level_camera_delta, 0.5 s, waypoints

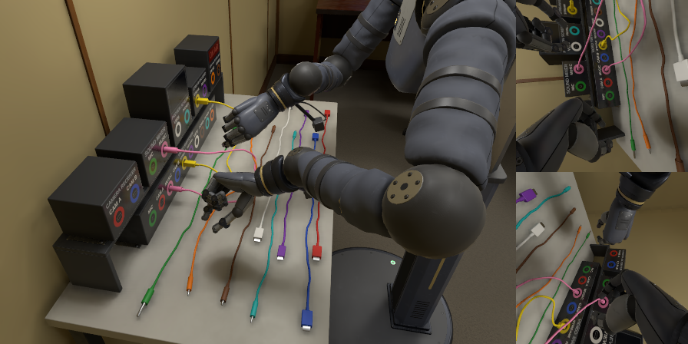R -66 482 746, -66 67 36, -48 -1 -87, 13, tips 15 27 124, 15 67 125, 6 43 74, -10 41 66, -21 39 60. L -94 540 534, -61 64 -45, 61 2 -80, 12, tips 15 -27 124, 15 -66 126, 7 -43 74, -10 -40 66, -21 -39 60. Base. Camera 673, 0 61 79, 100 0 0

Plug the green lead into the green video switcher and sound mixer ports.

R554538642503569504501t500500500i499500500m500500500r500500500l501501499 L505515444499453503501t500500500i500500500m500500500r500500500l500500500 B500500500
